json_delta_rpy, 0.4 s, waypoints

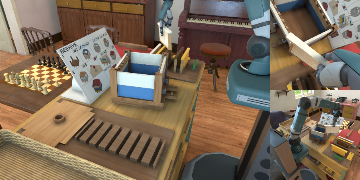R 486 -172 303, -53 -29 -80, 70 39 -60, 0, tips 21 77 98, 23 118 118, 5 40 64. Base. Camera 192 964 611, 35 -77 -53, -91 -42 0

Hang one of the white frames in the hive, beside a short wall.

{"arm": {"position": {"x": 4.7, "y": 1.8, "z": 1.8}, "rotation": {"roll": 0.0, "pitch": 0.0, "yaw": 8.1}, "thumb": {"thumb_x": 0.5, "thumb_y": 3.8, "thumb_z": -3.9}, "index": {"index_x": -0.3, "index_y": -3.9, "index_z": 2.0}}, "base": {"forward": 0.1, "left": 0.0, "turn_left": 0.0}}
